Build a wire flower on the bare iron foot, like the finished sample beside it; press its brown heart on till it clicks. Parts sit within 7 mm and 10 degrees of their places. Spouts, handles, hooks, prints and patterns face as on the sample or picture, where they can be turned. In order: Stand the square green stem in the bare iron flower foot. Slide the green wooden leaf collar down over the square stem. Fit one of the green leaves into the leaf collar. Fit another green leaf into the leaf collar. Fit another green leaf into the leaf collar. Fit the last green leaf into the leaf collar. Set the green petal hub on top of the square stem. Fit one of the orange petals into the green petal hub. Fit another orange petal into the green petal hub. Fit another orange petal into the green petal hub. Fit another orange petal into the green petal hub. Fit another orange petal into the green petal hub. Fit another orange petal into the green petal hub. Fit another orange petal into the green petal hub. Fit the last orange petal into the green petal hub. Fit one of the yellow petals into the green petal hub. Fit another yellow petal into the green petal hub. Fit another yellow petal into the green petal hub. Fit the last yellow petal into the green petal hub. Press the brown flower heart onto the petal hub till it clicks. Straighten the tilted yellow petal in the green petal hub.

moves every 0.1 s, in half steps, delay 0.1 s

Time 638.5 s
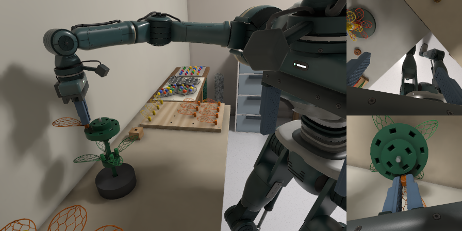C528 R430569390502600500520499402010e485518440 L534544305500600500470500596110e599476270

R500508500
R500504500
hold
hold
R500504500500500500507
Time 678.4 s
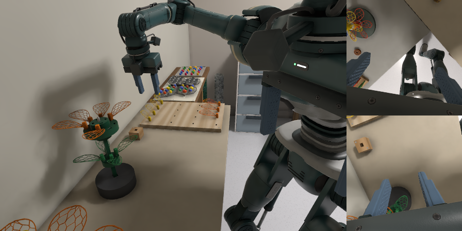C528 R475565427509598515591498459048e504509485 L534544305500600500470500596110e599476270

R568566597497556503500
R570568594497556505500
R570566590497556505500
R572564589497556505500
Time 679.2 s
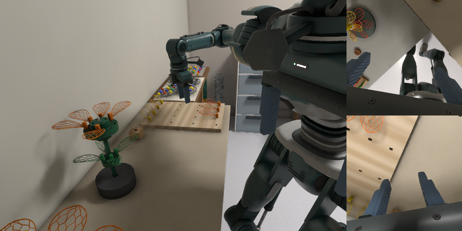C528 R508595468508600501528499404048e567544512 L534544305500600500470500596110e599476270

R590552584501546504500e660508463
R593550583501544502500e648474456
R595542580502540501500e623434457
R596536578502536501500e596404459
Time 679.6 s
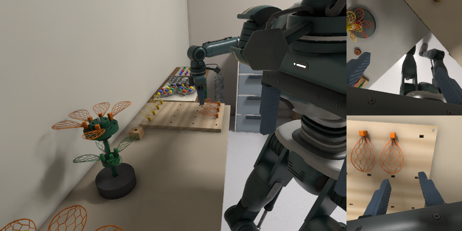C528 R527606486506600499494499400048e598539504 L534544305500600500470500596110e599476270

R589528568500528500500e565390466
R574520553500520500500e519382480
R548524534500512500500e485404498
R519530515e468446512
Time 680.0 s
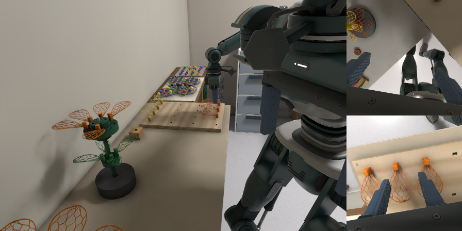C528 R543611498505600498477500403048e606521500 L534544305500600500470500596110e599476271

R502524501500502500500e475482514
hold
hold
hold
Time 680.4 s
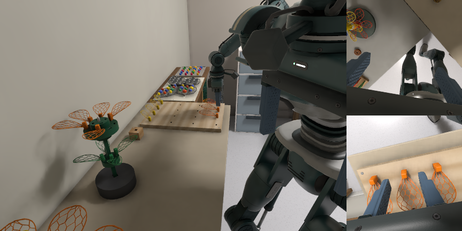C528 R545615500505600498474500404048e602514501 L534544305500600500470500596110e599476271

R500514500500500500471e479494508
R500526500498500499500e465490517
R500528500e463494517
R501524502e473494514
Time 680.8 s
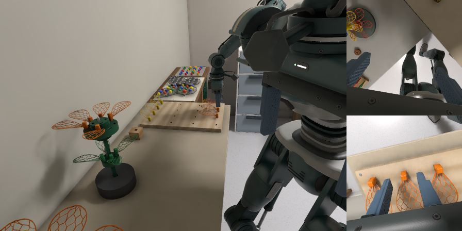C528 R545618500506600498474500404038e598513503 L534544305500600500470500596110e599476271

R502522499e476498511
R500518500498502501488e476498509
hold
R500502500500500500500
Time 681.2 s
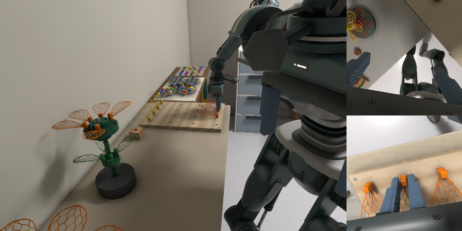C528 R545623500506600497473499404011e592513506 L534544305500600500470500596110e599476271

hold
R499498498
R499480498e501476496
R495458497500498500500e495456491
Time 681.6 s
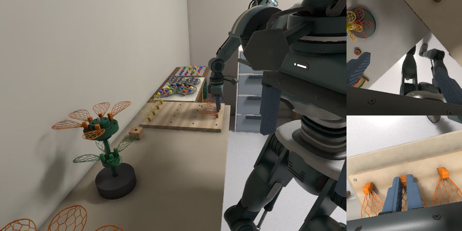C528 R545622500506600497473499404010e592510505 L534544305500600500470500596110e599476271

R478442490500490500500
R453438481500480500500
R425434466500466500500
R407432453500454500500e455504517
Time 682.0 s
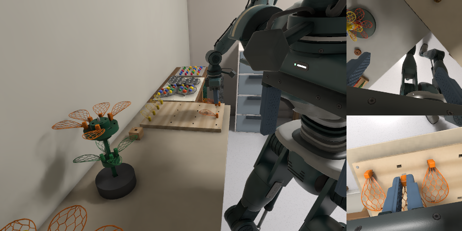C528 R538610497506600498483499401010e588504505 L534544305500600500470500596110e599476271

R403432441500446500500e449516524
R405430434499442502500e440522524
R410428429499438502500e432528524
R413426426501434502500e419536524
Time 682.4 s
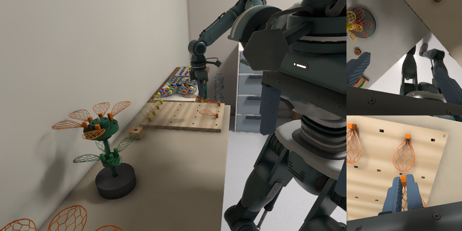C528 R519595485506600500523499403010e576508510 L534544305500600500470500596110e599476271

R416426421499428502500e408542521
R417426418499428502500e394552517
R421426415499426502500
R423428410499422502500
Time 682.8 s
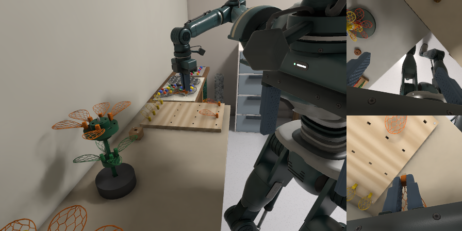C528 R504581470504600502563499422010e561515513 L534544305500600500470500596110e599476271

R427432407498422501500
R427432403496422501500
R429436400496424501500e349554432
R429442396498424501500e358528415
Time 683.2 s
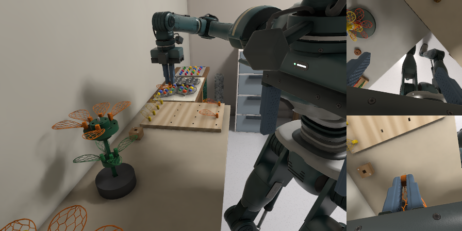C528 R488566451502600502595499469010e531530508 L534544305500600500470500596110e599476271

R431448393499426502500e377496409
R430454389498426501500e396468408
R431462387498430501500e416446408 Le500500500
R430474385498432501500e433432407
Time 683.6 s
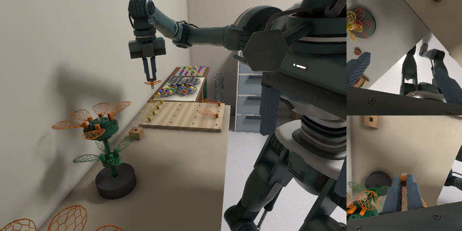C528 R472553426501600501595499530010e500527484 L534544305500600500470500596110e599476271

R430488385499436502500e444436404
R427498386499442502500e453444397
R428516390498448501500e458470394
R433530399498456501500
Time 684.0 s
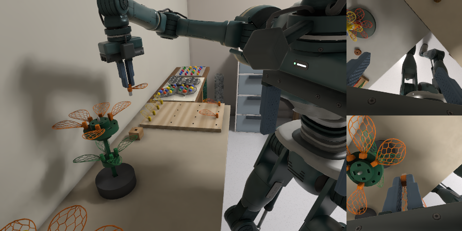C528 R457551402501600501573499569010e489516462 L534544305500600500470500596110e599476271

R445542420498468501500
R461548447499478502500
R478548475
R492544494
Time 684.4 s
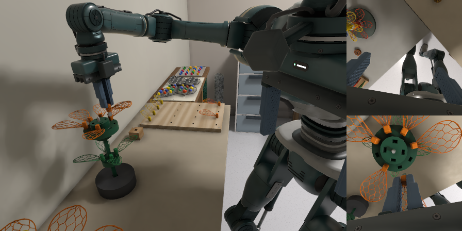C528 R448558388501600501557499582010e486518449 L534544305500600500470500596110e599476271

R498528501498500501500
hold
hold
hold
